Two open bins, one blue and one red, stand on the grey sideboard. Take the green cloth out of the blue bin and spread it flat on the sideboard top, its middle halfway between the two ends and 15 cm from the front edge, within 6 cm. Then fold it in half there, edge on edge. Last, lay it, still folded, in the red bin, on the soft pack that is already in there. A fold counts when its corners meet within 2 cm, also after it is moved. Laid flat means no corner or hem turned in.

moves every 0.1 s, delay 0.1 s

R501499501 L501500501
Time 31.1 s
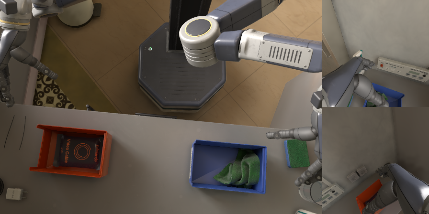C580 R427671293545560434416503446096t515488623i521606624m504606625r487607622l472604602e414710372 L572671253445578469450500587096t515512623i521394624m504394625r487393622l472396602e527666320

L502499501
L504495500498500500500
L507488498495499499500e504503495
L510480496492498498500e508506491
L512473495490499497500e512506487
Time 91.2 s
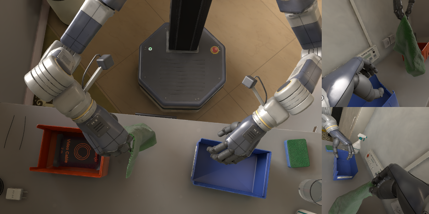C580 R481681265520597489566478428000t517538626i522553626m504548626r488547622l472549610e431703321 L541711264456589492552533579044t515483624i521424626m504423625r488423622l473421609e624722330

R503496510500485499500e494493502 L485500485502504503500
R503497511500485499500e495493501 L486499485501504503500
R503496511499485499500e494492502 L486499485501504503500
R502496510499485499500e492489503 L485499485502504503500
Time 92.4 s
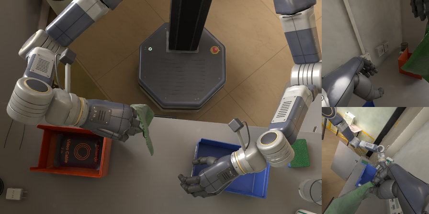C580 R484678277526596502595474481000t518538626i522553626m504548626r488547622l472549610e423691324 L522712245446584508562533571044t515483624i521424626m504423625r488423622l473421609e611713312

hold
L501499501
hold
hold
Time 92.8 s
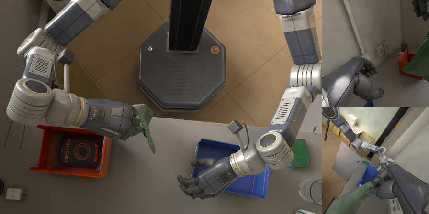C580 R484677277526596502595474482000t518538626i522553626m504548626r488547622l472549610e422690324 L521712244446584508562534571044t515483624i521424626m504423625r488423622l473421609e611712312

hold
hold
hold
hold
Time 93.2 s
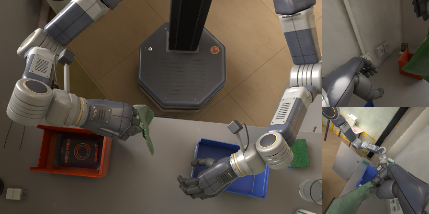C580 R484677277526596502595474482000t518538626i522553626m504548626r488547622l472549610e422690324 L521711244446584508562534571044t515483624i521424626m504423625r488423622l473421609e611712312

hold
hold
hold
hold
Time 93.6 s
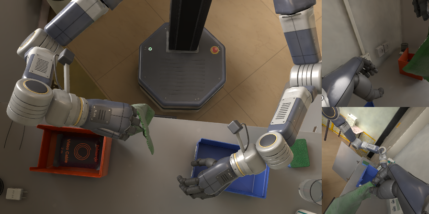C580 R484678277526596502595474482000t518538626i522553626m504548626r488547622l472549610e422691324 L521711244446584508562534571044t515483624i521424626m504423625r488423622l473421609e611712312

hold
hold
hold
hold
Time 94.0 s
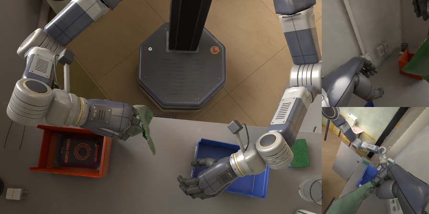C580 R484678277526596502595474482000t518538626i522553626m504548626r488547622l472549610e422691324 L521711244446584508562534571044t515483624i521424626m504423625r488423622l473421609e611712312

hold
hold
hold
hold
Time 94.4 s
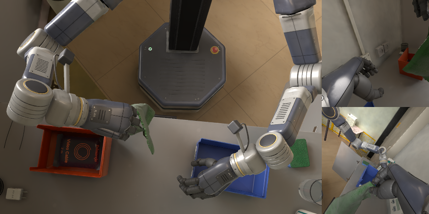C580 R484678277526596502595474482000t518538626i522553626m504548626r488547622l472549610e422691324 L521711244446584508562534571044t515483624i521424626m504423625r488423622l473421609e611712312

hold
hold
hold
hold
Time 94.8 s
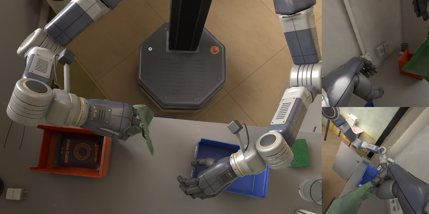C580 R484678277526596502595474482000t518538626i522553626m504548626r488547622l472549610e422691324 L521711244446584508562534571044t515483624i521424626m504423625r488423622l473421609e611712312

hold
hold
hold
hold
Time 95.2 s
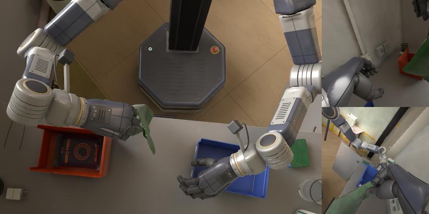C580 R484678277526596502595474482000t518538626i522553626m504548626r488547622l472549610e422691324 L521711244446584508562534571044t515483624i521424626m504423625r488423622l473421609e611712312

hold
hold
L495500503500502500500t500497500i500502500m500501500r500502500l500502500
L488501504500504500500t500493499i500504499m500502499
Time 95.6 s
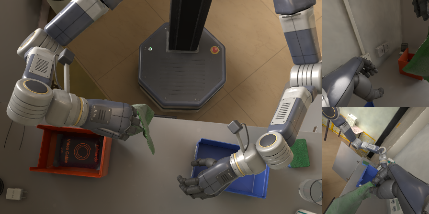C580 R484678277526596502595474482000t518538626i522553626m504548626r488547622l472549610e422691324 L521711244446584508562534571044t515483624i521424626m504423625r488423622l473421609e611712312

L478501507500507500500t500498500i500502500m500501500
L470502509500509500500t500501500m500501500
L465502511500510499500i500499500
L466503512500511499500
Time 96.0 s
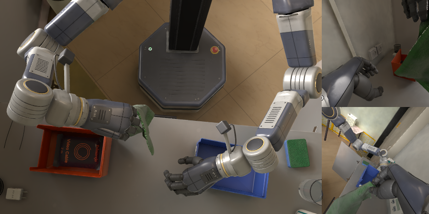C580 R484678277526596502595474482000t518538626i522553626m504548626r488547622l472549610e422690324 L511713247447584515570533564040t515480624i521426625m504425625r488425622l473423609e605711309

L473502515500509500500e484493492
L481501517500507500500
L488501519500505499500
L493501521501504499500
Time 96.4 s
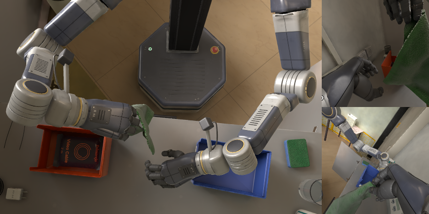C580 R484678277526596502595474482000t518538626i522553626m504548626r488547622l472549610e422690324 L499714254450584521578532554040t515481624i521426625m504425625r488425622l473423609e598709305

L495501520501503500500
L496501517500502500500
L497500513500502500500
L499499509
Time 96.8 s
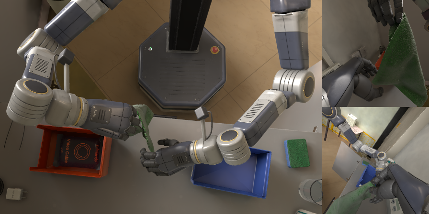C580 R484678277526596502595474482000t518538626i522553626m504548626r488547622l472549610e422690324 L497714262452585524580531551040t515481624i521426625m504425625r488425622l473423609e598710306

L500499505500501500500
hold
hold
Lt500496500i500503500m500504500r500505500l500504500
Li500504500r500506500l500505500
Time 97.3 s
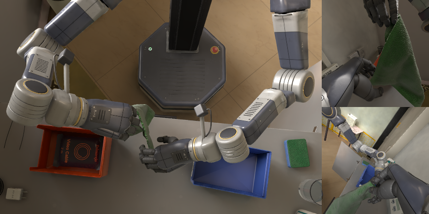C580 R484678277526596502595474482000t518538626i522553626m504548626r488547622l472549610e422690324 L496714263453585525581531550040t515481624i521426625m504425625r488425622l473423609e598711307

Lt500496500i500504500m500504500r500506500l500505500
Lt500496500i500504500m500504500r500506500l500505500
Li500504500m500504500r500506500l500505500
Lt500497500i500504500m500504500r500506500l500505500
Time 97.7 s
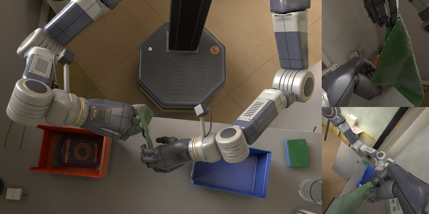C580 R484678277526596502595474482000t518538626i522553626m504548626r488547622l472549610e422690324 L496714263453585525581531550031t515476624i521431625m504430625r488432622l472429609e598711307

Lt500496500i500504500m500504500r500506500l500505500
Li500504500m500504500r500506500l500505500
Lt499496500i500504500m500504500r500506500l500505500
Lt499496500i500504500m500504500r500506500l500505500
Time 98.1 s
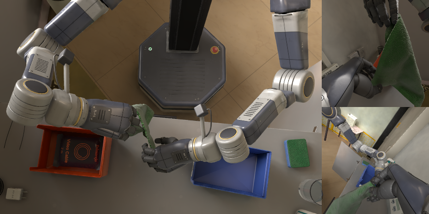C580 R484678277526596502595474482000t518538626i522553626m504548626r488547622l472549610e422690324 L496714263453585525581531550021t516472624i521436625m504436625r488440622l472436609e598711307

Lt500496500i500504500m500504500r500506500l500505500
Lt500496500i500504500m500504500r500506499l500505500
Lt500496500i500504500m500504500r500506499l500505500
Lt500495500i500504500m500504500r500505500l500505500
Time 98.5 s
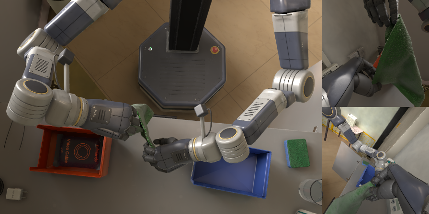C580 R484678277526596502595474482000t518538626i522553626m504548626r488547622l472549610e422690324 L496714263453584525581531550012t515467624i521441625m504441625r488448622l472442609e598711307

Lt500495500i500505500m500505500l501506500
Lt500495500i500505500m500505500l501506500
Lt500495500i500505500m500505500
Lt500494500i500506499m500505500
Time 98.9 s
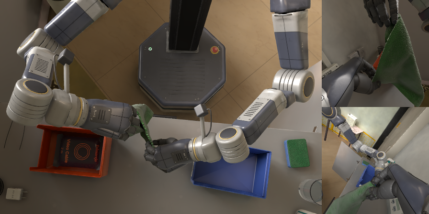C580 R484678277526596502595474482000t518538626i522553626m504548626r488547622l472549610e422690324 L496714263453584525581531550001t515462625i521446626m504446625r488453622l472449610e598711307

Lt500493499i500507498m500505499
Lt500494498i499504499m500502499
Lt501488496i499506498m500503498
Lt501483494i499509497m500505497
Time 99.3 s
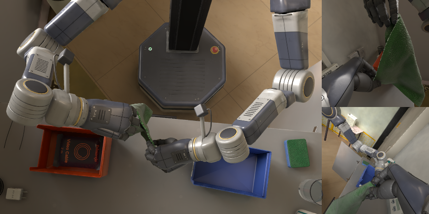C580 R484678277526596502595474482000t518538626i522553626m504548626r488547622l472549610e422690324 L496714263453584525581531550000t515462626i522448626m504448626r488453622l473451609e598711307

Lt502482494i499509497
hold
hold
R500500501499501500500 L503499502499499499500t502482494
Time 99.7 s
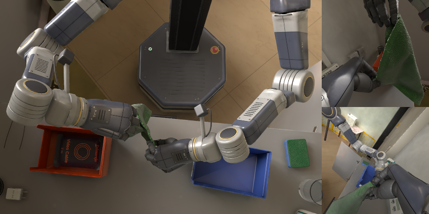C580 R484678277526596502595474482000t518538626i522553626m504548626r488547622l472549610e422690324 L496714263453584525581531550000t514462625i521448626m504448626r488453622l473451609e598711307

R499502502498503500500 L505497503497498498500
R497503502496506501500 L509495504494496497500
R496505502495509501500 L512493506491495496500
R494507503493512501500 L515491508489494494500
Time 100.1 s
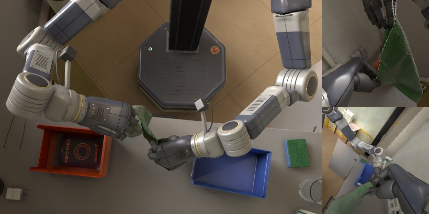C580 R483679277526597497594474477000t518538626i522553626m504548626r488547622l472549610e421692326 L499713264455587517580531552000t514462625i521448626m504448626r488453622l473451609e600711307

R493509503492514501500 L517490509488493493500e519493501
R493510502492515502500 L519489509487492493500
R493510502492515502500e494515522 L519490509487492492500
R494510502492515502500e495514522 L517490509487492491500
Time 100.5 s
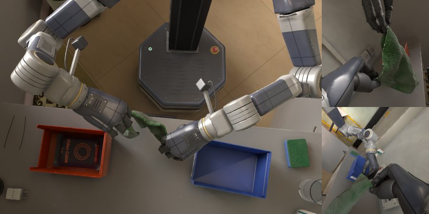C580 R479683277521596481588473461000t518538626i522553626m504548626r488547622l472549610e418699335 L507709266463593496577533554000t514461625i521448626m504448626r488453622l473451609e608709308

R494510502492515503500 L515490509487492491500
R495511502492515504500 L513490508488492491500
R497512501492515504500 L510490507489493491500
R499512501493515505500 L507490507489493490500
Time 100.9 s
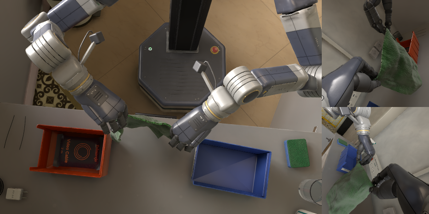C580 R476688277511593465578471445000t517538626i522553626m504548626r488547622l472549610e417705344 L513705269478594474575533558000t514461625i521448626m504448626r488453622l473451609e612705308

R500512501493515506500 L506490507489492490500
R499513501493515506500 L506490506490492490500
R499513501493514506500 L506490506490492490500
R500511501494512505500 L505491506491493491500
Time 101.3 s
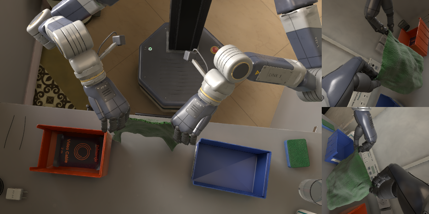C580 R475694276494589455567470432000t517539626i522553626m504548626r488547622l472549610e418710349 L517701270496591458573532561000t514461625i521448626m504448626r488453622l473451609e609698303

R500508501495510504500e502504503 L504492505492494493500
R500505501497507503500 L503495503494496495500
R501503501498505502500 L502497503497498497500
L502499502499499498500
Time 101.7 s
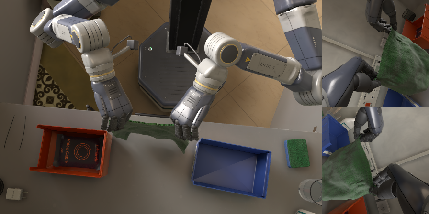C580 R474697276484586451559469426000t517539626i522553626m504549626r488547622l472549610e419713351 L518698271507586449571532563000t514461625i521448626m504448626r488453622l473451609e605692300

R501500501
R500499501500500501500 L501499501
hold
hold
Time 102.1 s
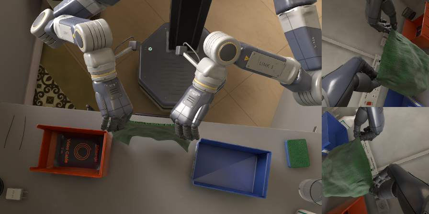C580 R474697276482585451558469425000t517539626i522553626m504549626r488547622l472549610e419713350 L519698272509585448571531564000t514461625i521448626m504448626r488453622l473451609e604691299

hold
hold
hold
hold
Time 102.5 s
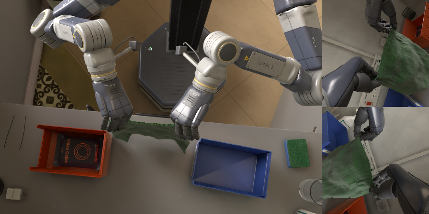C580 R474697276482585451558469425000t517539626i522553626m504549626r488547622l472549610e419713350 L518698272509585448571531564000t514461625i521448626m504448626r488453622l473451609e604691299

hold
hold
hold
hold
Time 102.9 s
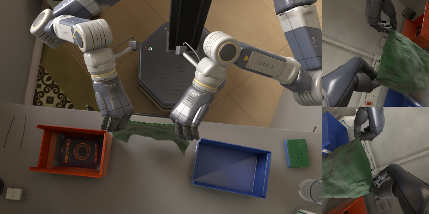C580 R474697276482585451558469425000t517539626i522553626m504549626r488547622l472549610e419713350 L518698272509585448571531564000t514461625i521448626m504448626r488453622l473451609e604691299

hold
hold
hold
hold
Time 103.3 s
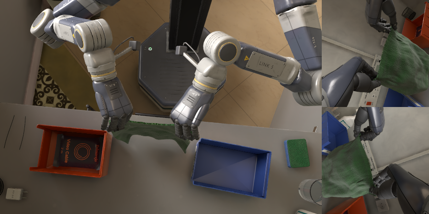C580 R474697276482585451558469425000t517539626i522553626m504549626r488547622l472549610e419713350 L518698272509585448571531564000t514461625i521448626m504448626r488453622l473451609e604691299

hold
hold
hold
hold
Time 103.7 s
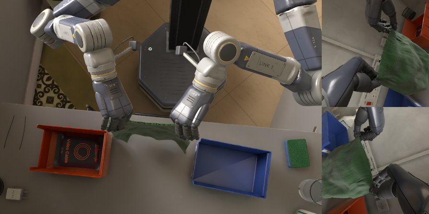C580 R474697276482585451558469425000t517539626i522553626m504549626r488547622l472549610e419713350 L518698272509585448571531564000t514461625i521448626m504448626r488453622l473451609e604691299

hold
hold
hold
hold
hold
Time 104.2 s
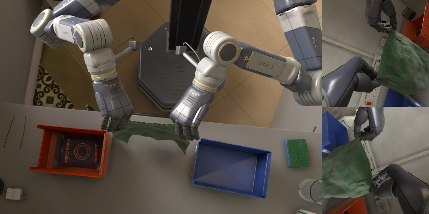C580 R474697276482585451558469425000t517539626i522553626m504549626r488547622l472549610e419713350 L518698272509585448571531564000t514461625i521448626m504448626r488453622l473451609e604691299

R501500495 L500500495
R500501488499500499500 L500501487499500501500
R498502476 L499502476499500502500e506500502
R497503465498500499500 L498503465499499502500
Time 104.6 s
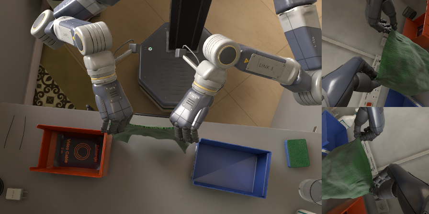C580 R474698273482585451558468425000t517539626i522553626m504549626r488547622l472549610e420714349 L518698269509585448571531563000t514461625i521448626m504448626r488453622l473451609e604691300

R496504456497501498500 L497504456498499502500
R496504451497501498500e507497482 L496504450497500503500
R496504448497501498500e507494480 L496504448497500504500
R495504448497500498500e508494479 L497504448
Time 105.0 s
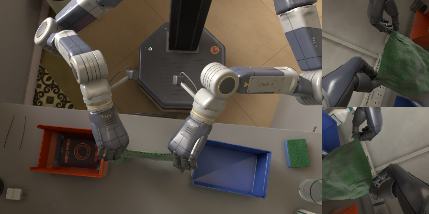C580 R472700255484584449556465425000t517539626i522553626m504549626r488547622l472549610e422713343 L516700250507584446569535563000t514461625i521448626m504448626r488453622l473451609e605692300

R495505451497500498500e509495479 L497505451498500503500i499509496
R496506456497501498500e509496481 L496506456497500503500
R498511471497500499500 L497511472
R500516490498499501500 L499517490499501499500
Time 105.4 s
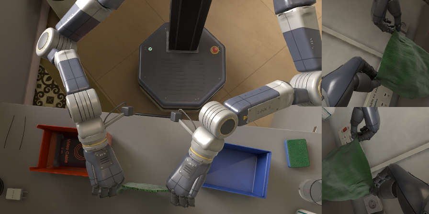C580 R470703233486583446554461426000t517539626i522553626m504549626r488547622l472549610e426710334 L515703228504583444567539563000t514460625i521447626m504448626r488453622l473451609e602692299

R502522512500498503500 L501523513499502497500
R503527529501498505500 L503527529500503496500
R504531538501497505500 L504531538500503495500e512518510
R505533540502497506500 L504533540500503494500e512518511
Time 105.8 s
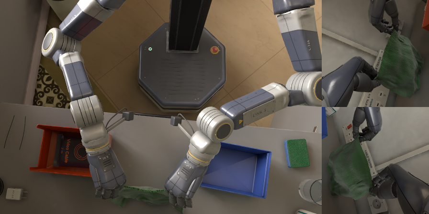C580 R470712235484582446558463427000t517539626i522553626m504549626r488547622l472549610e427717339 L515712230506582444570537561000t514460625i521447626m504447626r488453622l473451609e603698301

R505534539502496506500 L504535539501503494500e510519512
R505535537502496506500e509521539 L504535537501504494500e509519513
R504535535502496505500 L504535536501504494500e508519514
R504535535502496505500 L504535535501504495500e507519514
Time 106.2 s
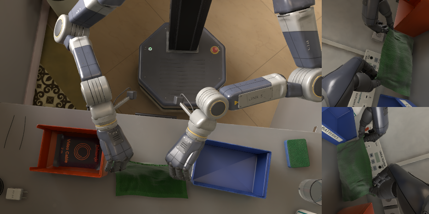C580 R472727252480582446565470430000t517539626i522553626m504549626r488547622l472549610e431728357 L516727247510582443576530557000t514460625i521447626m504447626r488453622l473451609e608706307

R504534534502496505500 L503535534501503495500e506520515
R504533533502497504500 L504533532501502496500e504518515
R503530531502500503500e512504538 L503530531501501497500
R503529529503502502500e497493532 L503528529502499498500
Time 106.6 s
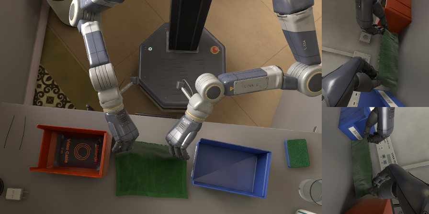C580 R473741265478581446570475433000t517539626i522553626m504549626r488547622l472549610e439736376 L517741260513582444581525554000t515460625i521447626m504448626r488453622l473451609e610715314

R503527528504503500500e488487527 L503527527503496499500
R503525527504504499500e480480520 L502525526503495499500
R503522524503505499500e474476512 L502521523503496499500
R503518520503504500500e475477505 L502517519503496500500
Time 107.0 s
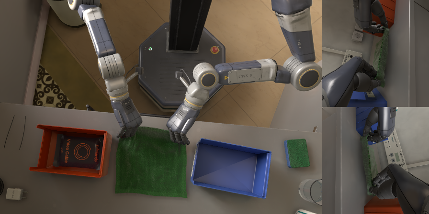C580 R474754278474583451567479429000t517539626i522553626m504549626r488547622l472549610e435731389 L519755274517583447579521558000t515460625i521447626m504448626r488453622l473451609e610723320

R502513514502502500500e484485501 L502513514502497500500
R502508509502501499500e491491500 L501508509501498500500
Re496496499 L501504504
R501500502 L501501502
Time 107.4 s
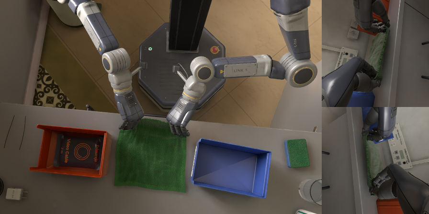C580 R475761285473585455564481426000t517539626i522553626m504549626r488547622l472549610e428723391 L519761280519585450576519562000t515460625i521447626m504448626r488453622l473451609e608726324

hold
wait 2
Re499500499
Rt499509496i499497498m500502498r499506501l499505500e497499498 Lt501493497i499503499m500499499r499493501l498494501
R500500501499501501500t498493499i500512501m500514500r499516501l498517501e495497497 Lt501509499i500487501m500489499r499484501l497484501
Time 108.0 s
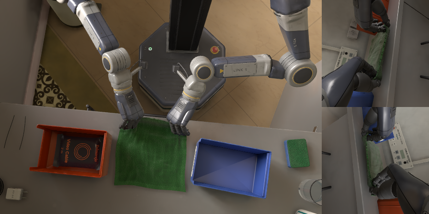C580 R475761285473585455564481426000t517539626i522553626m504549626r488547622l472549610e427723391 L519761280519585451576519562000t515460625i521447626m504448626r488453622l473451609e608726324

Rt498481499i499519499m500522500r499524500l500523500e497498497 Lt501520500i500480500m500484500r499476500l499477501
R501499501500500500500t498479500i499517500m500518500r500516499 Lt501521500i500481499m500481500r500483500l501480499
Rt499487500i500511499m500513499r501508499 Lt500513500r501492499l502489499
Rr501506499l501506499 Li500496499r501495499l502494499
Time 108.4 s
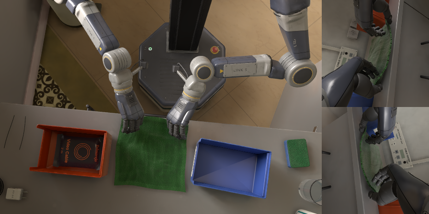C580 R475761285472585455564481425030t515524625i521570626m504568626r486569622l471570610e426722390 L519761280519585451576519562031t515476625i521429626m504432626r486430622l471429610e608727324

hold
Lr500497500
hold
Rl500501500
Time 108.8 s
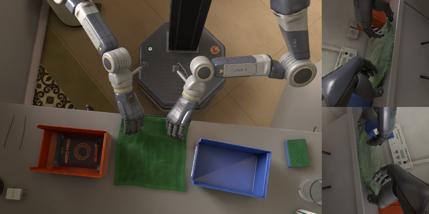C580 R475761285472585455564481425040t515519625i521574626m504575625r487575621l472576609e426722390 L519761280519585451576519562041t515481625i521425625m504425625r487425622l473423609e608727324

R500500501
R500500502e496496498 L501500502
Re494494497
R501500503 L502500502
Re494495498 L502500503
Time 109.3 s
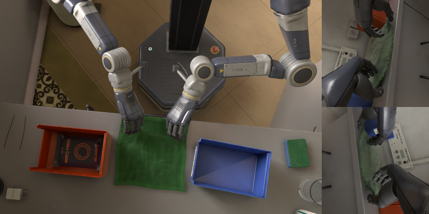C580 R475761285472585455564481425040t515519625i521574626m504575625r487575621l472577609e424721389 L519761281519585451576519562041t515481625i521425625m504425625r487425622l473423609e609727324

R500500503
Re493494497 L501500502
R500499503 L502500503
R500497503500500498500e492491498 L502498504500500502500
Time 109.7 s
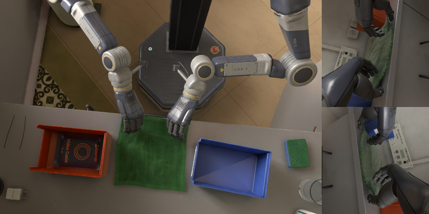C580 R474761286472585455564481425040t515519625i521574626m504575625r487575621l472577609e422718389 L520761281519585451576519562041t515481625i521425625m504425625r487425622l473423609e609727325

R499495504500500496500e489487499 L502495505501500504500
R499491506500500493500e486481501 L503491506502500507500
R499488507500501490500e485476503 L504488506502500510500
R499487507500501489500e484473503 L503487507502500511500
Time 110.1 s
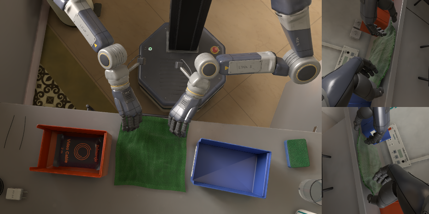C580 R474759288479587455562476425040t515519625i521574626m504575625r487575621l472577609e418713389 L521759283513587452575524562041t515481625i521425625m504425625r487425622l473423609e612727327

R499488507500500490500e487475503 L503488507502499511500
R499490505500500492500e492482504 L503491505502499508500
R500493503500500495500 L502494503501500505500
R501497502500500497500 L501497501
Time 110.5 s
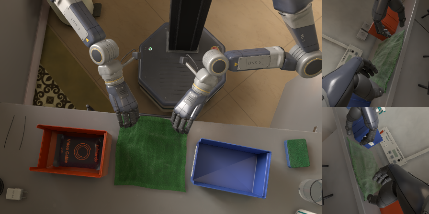C580 R474754290491589456558468425040t515519625i521574626m504575625r487575621l472577609e413702390 L521754286501589455570532564041t515481625i521425625m504425625r487425622l473423609e617727332

hold
L501499501500500500500
hold
hold
R499500500503501501500 L501501500503499499500
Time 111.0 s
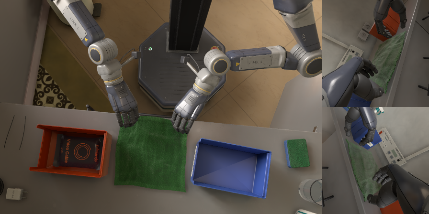C580 R474754291493589456557467425040t515519625i521574626m504575625r487575621l472577609e413701391 L521754286499589455570533564041t515481625i521425625m504425625r487425622l473423609e618727332

R499502498506503502500 L502502498506497497500
R498504496510505504500 L502504496509495494500
R497506495513506505500 L502506495512494492500
R497507495514506505500 L502507495513494493500
